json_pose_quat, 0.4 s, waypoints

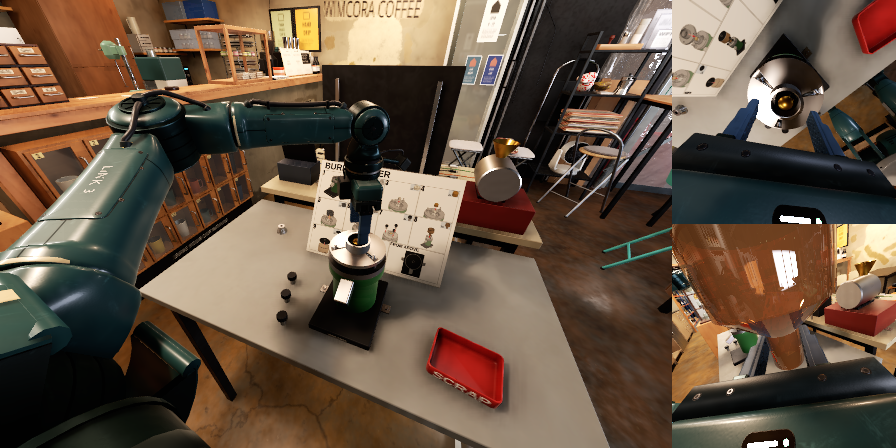R 553 -301 276, 41 91 1, 91 -41 0, 42. L 495 200 235, 0 1 -100, -80 -60 0, 68. Base. Head 29 35. Camera 107 42 532, 72 39 -57, 48 -88 0
{"right": {"position": [0.553, -0.301, 0.276], "rotation": [0.387, -0.590, -0.382, -0.597], "gripper": 0.042}, "left": {"position": [0.495, 0.200, 0.235], "rotation": [0.004, -0.896, 0.445, 0.003], "gripper": 0.068}, "base": [0.000, 0.000, 0.000], "head": [0.501, 0.606]}

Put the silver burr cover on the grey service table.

{"right": {"position": [0.553, -0.302, 0.276], "rotation": [0.386, -0.591, -0.385, -0.594], "gripper": 0.032}, "left": {"position": [0.495, 0.198, 0.202], "rotation": [0.004, -0.895, 0.445, 0.002]}, "head": [0.487, 0.592]}
